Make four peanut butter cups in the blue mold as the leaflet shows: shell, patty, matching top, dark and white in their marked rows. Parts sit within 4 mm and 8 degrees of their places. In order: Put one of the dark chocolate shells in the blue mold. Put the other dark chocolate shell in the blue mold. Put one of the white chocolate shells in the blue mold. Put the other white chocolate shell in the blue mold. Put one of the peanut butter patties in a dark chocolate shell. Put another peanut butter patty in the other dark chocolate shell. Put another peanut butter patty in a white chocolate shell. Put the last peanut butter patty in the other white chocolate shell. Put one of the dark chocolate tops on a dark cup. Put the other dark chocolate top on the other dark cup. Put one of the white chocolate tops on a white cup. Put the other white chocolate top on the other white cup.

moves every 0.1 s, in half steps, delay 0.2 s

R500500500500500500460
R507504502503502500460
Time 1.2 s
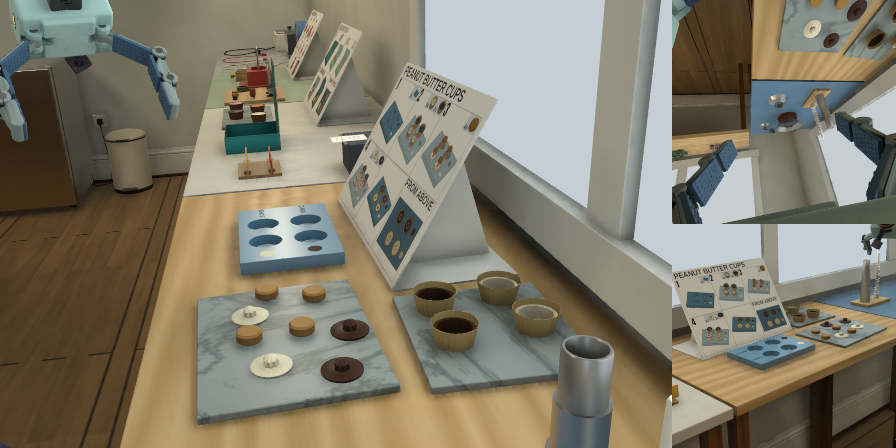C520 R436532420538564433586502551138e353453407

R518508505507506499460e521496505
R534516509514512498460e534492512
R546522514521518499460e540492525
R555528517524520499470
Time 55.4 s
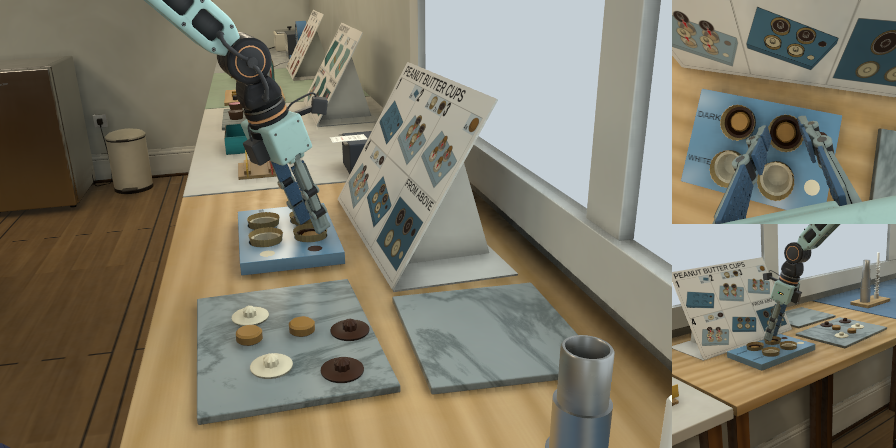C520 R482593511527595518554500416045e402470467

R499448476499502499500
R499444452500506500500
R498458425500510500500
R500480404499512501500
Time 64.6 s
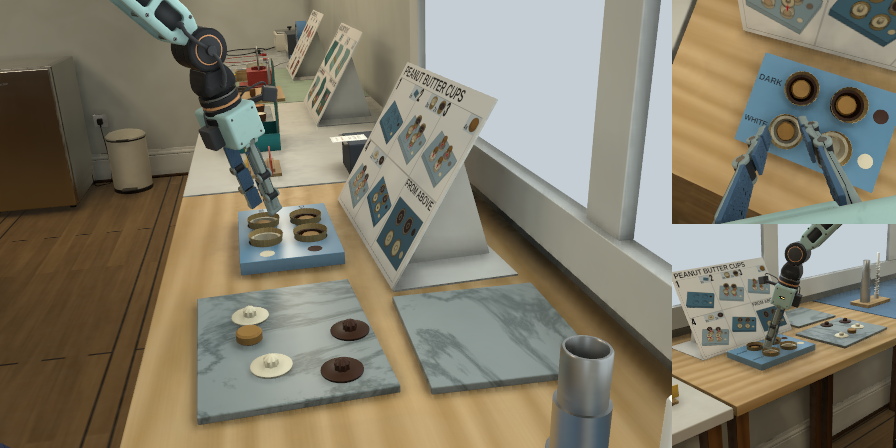C520 R461588527523595521566500425045e391466468

R504470417500494500500
R503486404500494500500
R506494398499494501500
R504498400499494501500
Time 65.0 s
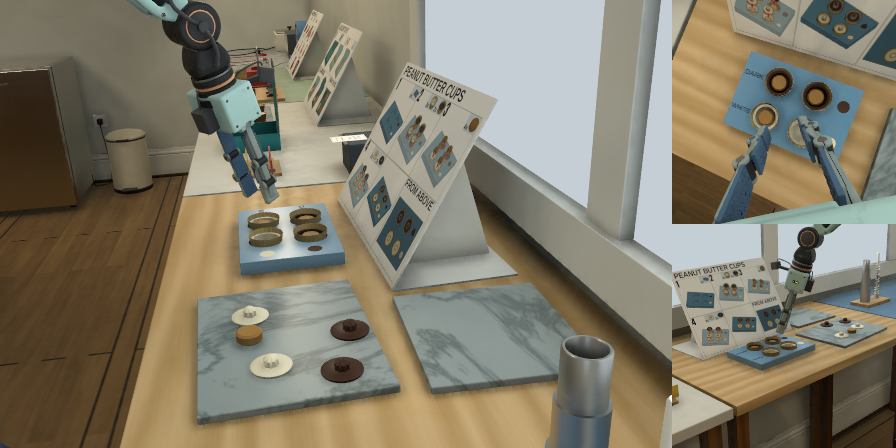C520 R462580510523595522569500428045e389459454

R504502402499494501500
R503502398499494501500
R504504400499494501500
R504506402499494501500
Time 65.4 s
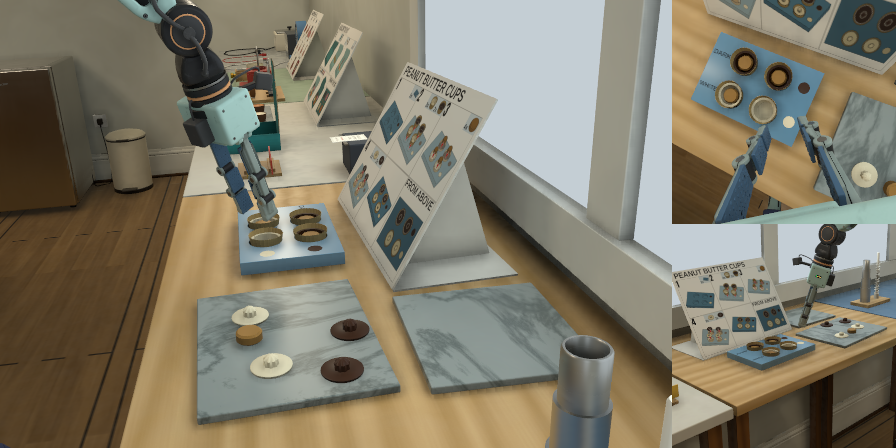C520 R462580488521595522573500431045e388454442

R504508402497494500500
R504510402497494500500
R504510400499494501500
R506512401499494501500
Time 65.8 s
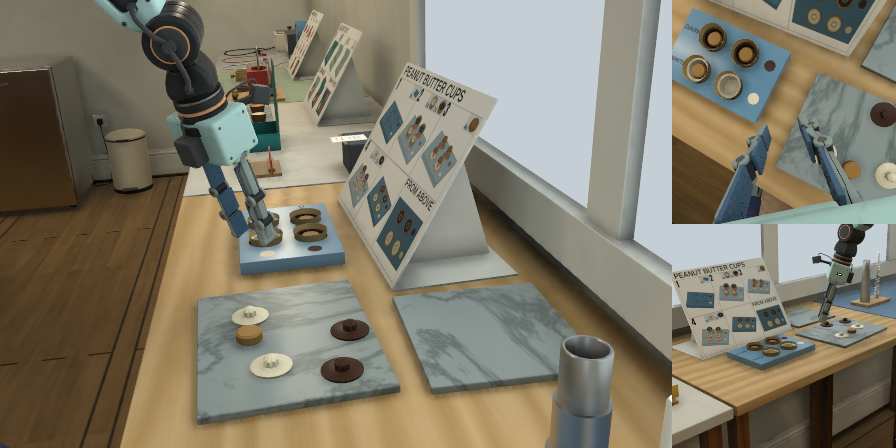C520 R463582466520595523576500435045e388453433

R506512404497494500500
R505512410497496500500
R504512419499496501500
R502510441
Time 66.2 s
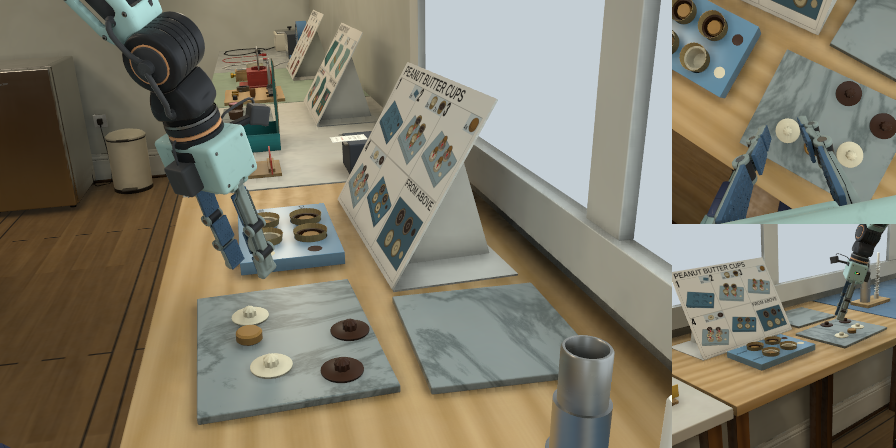C520 R464584445518596523578500438045e390453428

R503506459497498500500
R501504475
hold
R501502499500500500500
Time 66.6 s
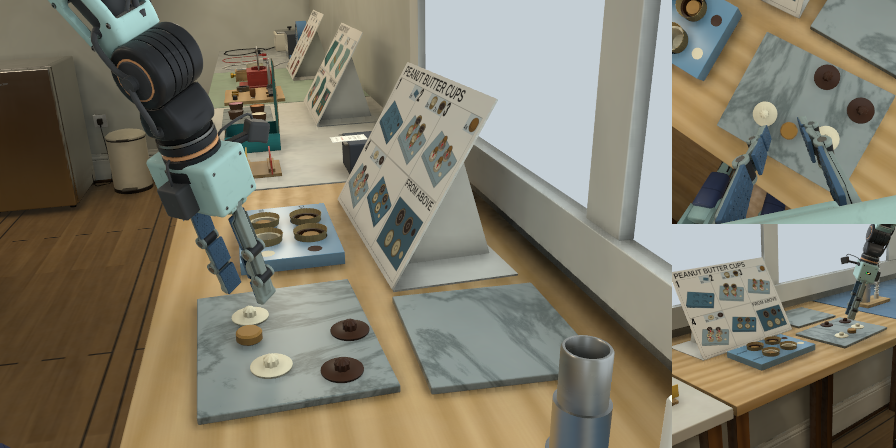C520 R464585435517596523580500439045e392453427

hold
R500500500
R499508501
R499522501
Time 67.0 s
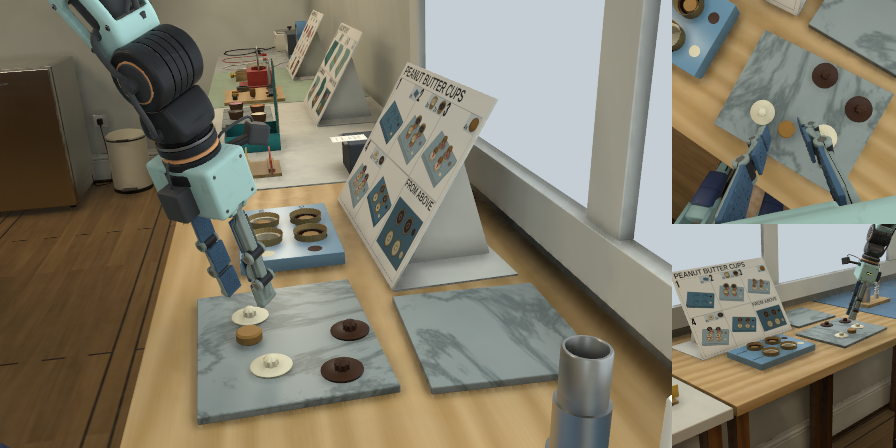C520 R464586434517596523580500440045e392453427

R500534500
R500540500
R499538501
R501530501
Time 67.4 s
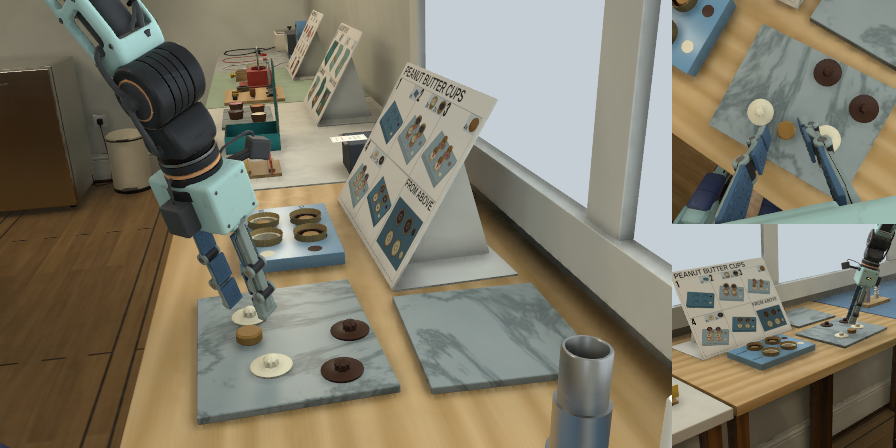C520 R464592435517596523580500440045e398455428

R500522500
R501518499
R500512500
R500504500
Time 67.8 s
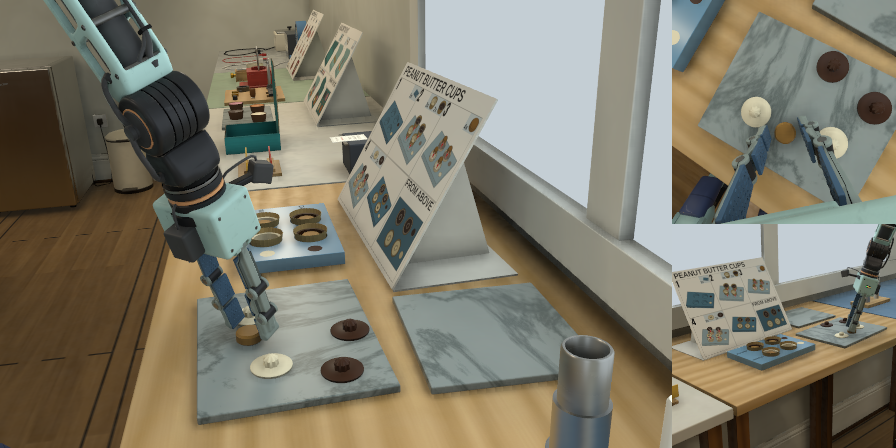C520 R464598435517596523580500439045e403457428

hold
hold
hold
R500500500501500499484
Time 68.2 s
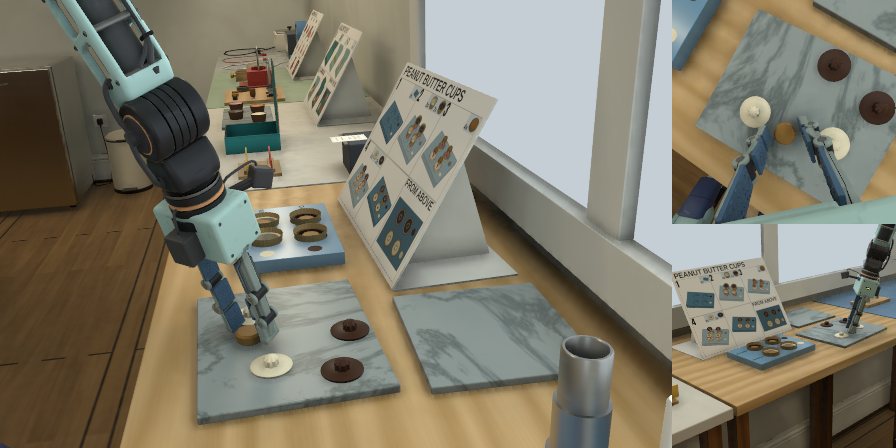C520 R464599435517596523580500439045e404457428

hold
hold
hold
hold
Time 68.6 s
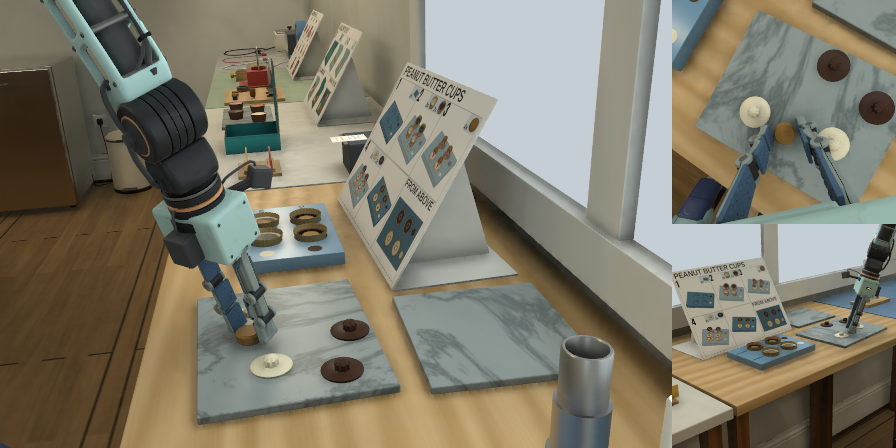C520 R464599434518596524580500439032e403457427

hold
R500500500500500500497
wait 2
R500482500
R500460503
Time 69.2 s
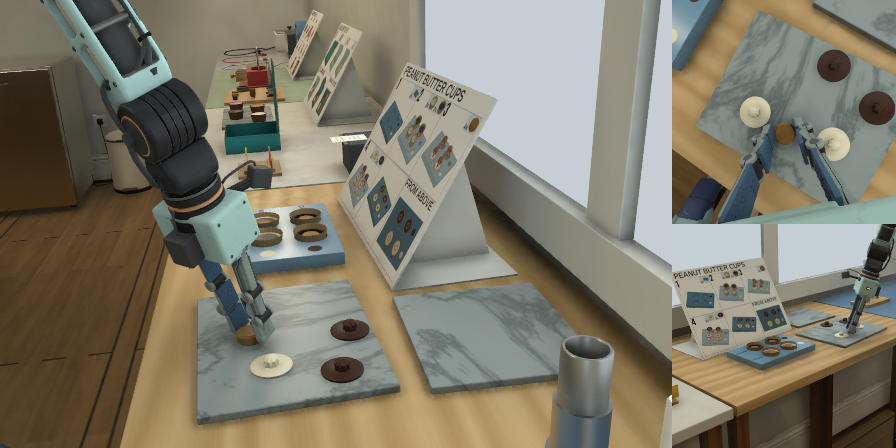C520 R464599435518596524580500439031e403457427

R498442518499502501500
R497434541
R498448571500504500500
R497472590500506500500
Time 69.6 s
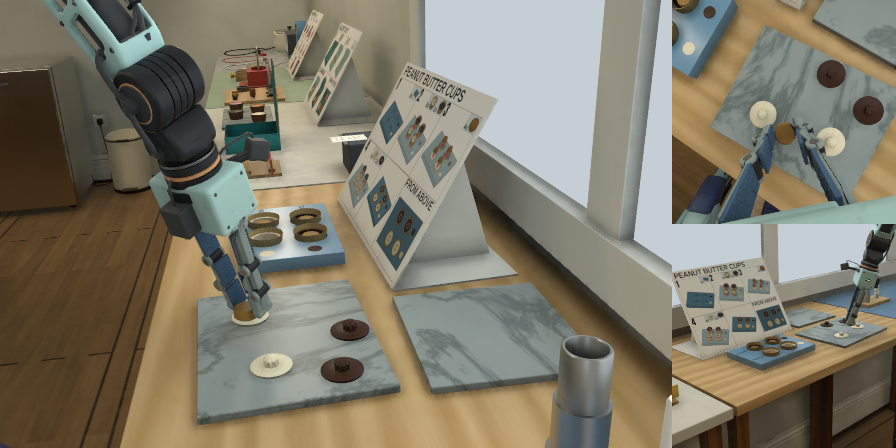C520 R464587439518596523579500439031e392453428

R499488603499506501500
R499494603500506500500e498504535
R498496606501506499500
R497500605501506501500
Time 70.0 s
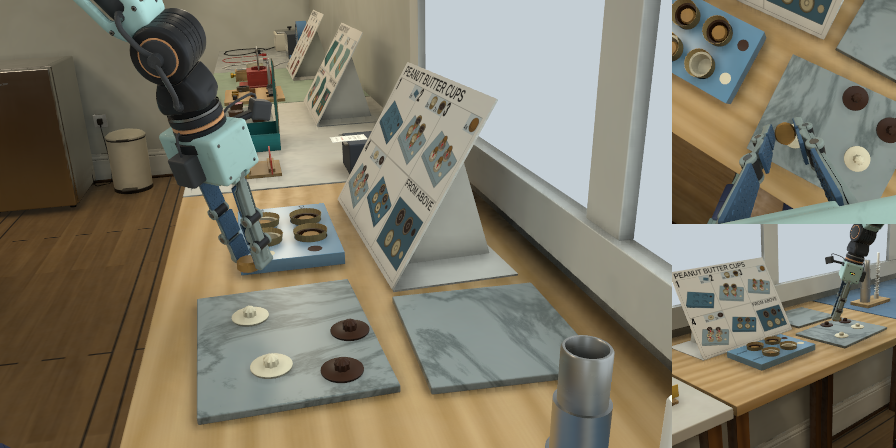C520 R464583461519596521576499435031e389453433

R498502606501506501500
R500504608
R499506603501504499500
R499508600501506499500
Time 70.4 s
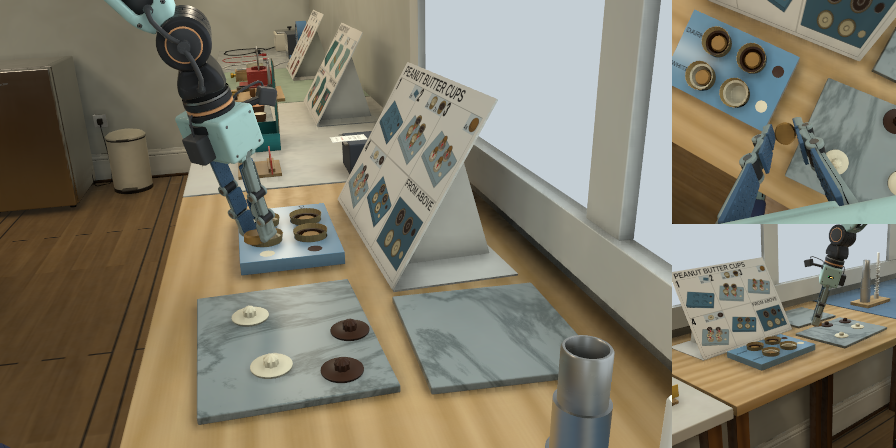C520 R464583484519596520574499433031e391455443

R499508589501506499500
R499506575503504500500
R498504554501502501500
R499504534500502500500
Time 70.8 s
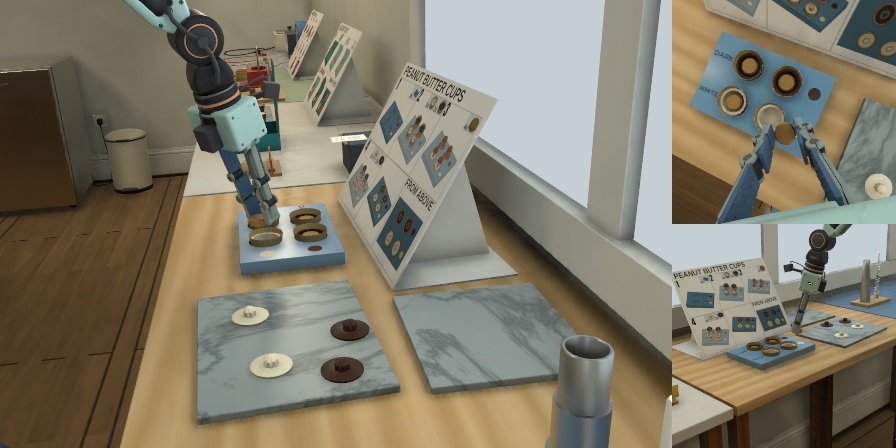C520 R463585504520596520571499430031e392459454

R498502518
hold
R500500500503500500500
hold
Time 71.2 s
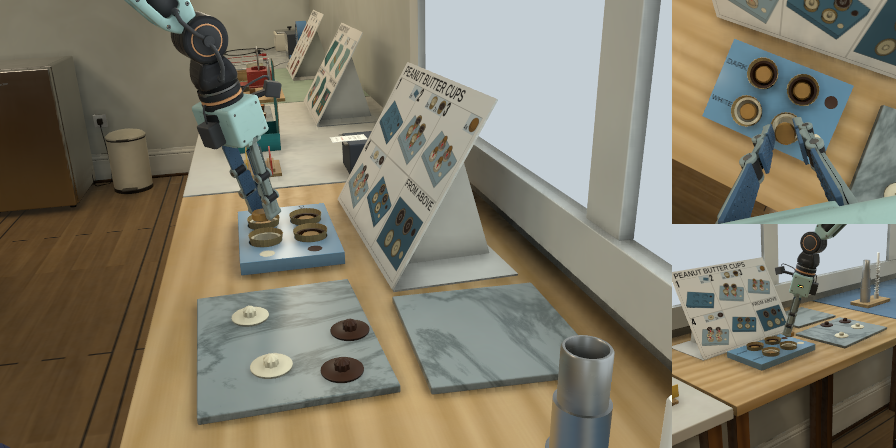C520 R463586509521596519570499429031e392461458

hold
R503508500
R504520502
R503524503
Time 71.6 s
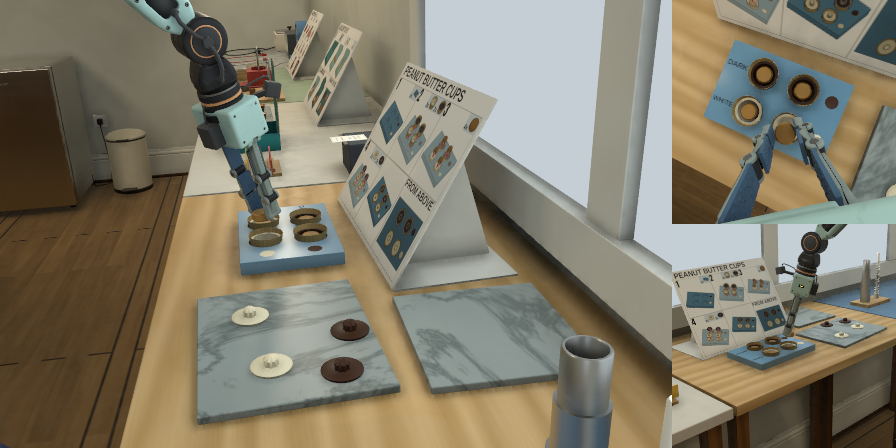C520 R463586509521596520570500429031e393461458

R501522501
R500518500
R500514500
R500512500
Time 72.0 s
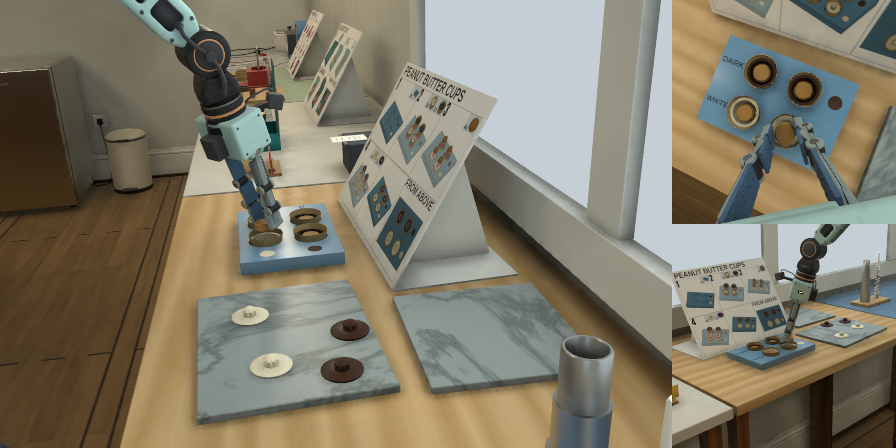C520 R464591509520596520570500429031e395463460

R500508500
R500504500500498500500
hold
hold
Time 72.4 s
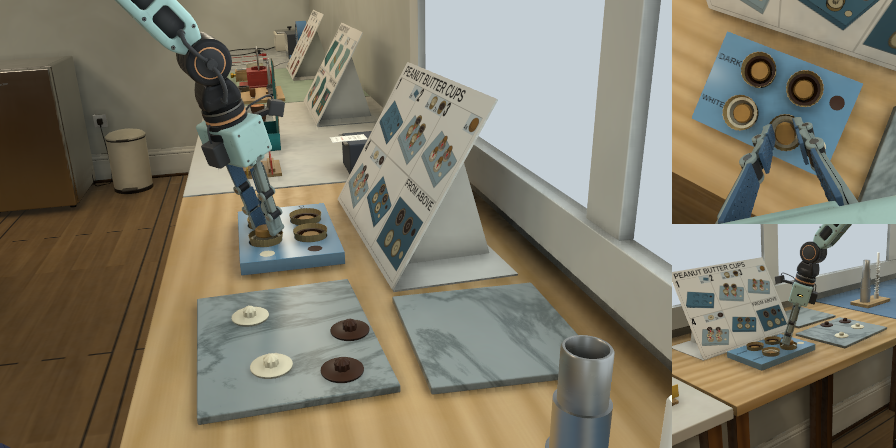C520 R464593509520596520571500429031e396463460

R500500500500500500514
hold
hold
hold
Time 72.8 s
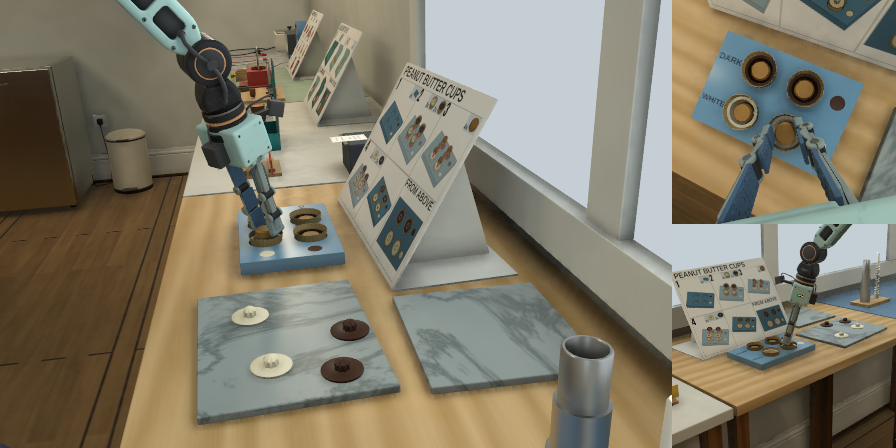C520 R464593509520596520571500429041e396463460

R500498500
R500480500
R502460496500502500500e473486489
R509446472500506500500
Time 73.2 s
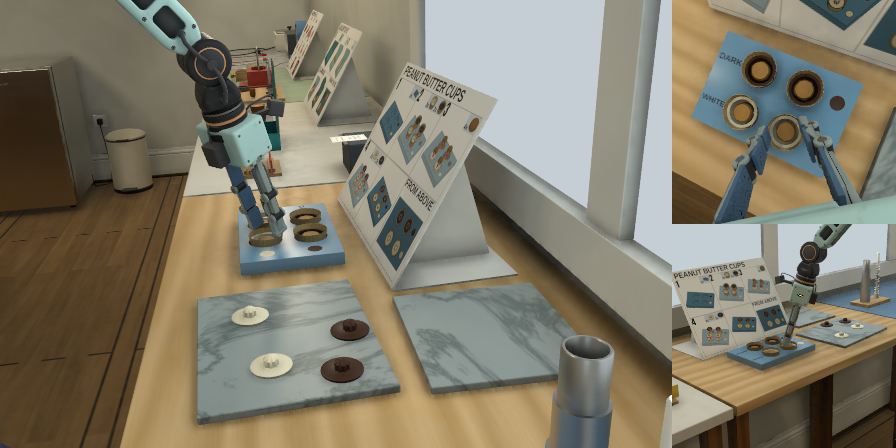C520 R464592509520596521571500430045e396463459

R521446447501512499500
R535462423501516499500
R542482408500520500500
R547496401500522500500
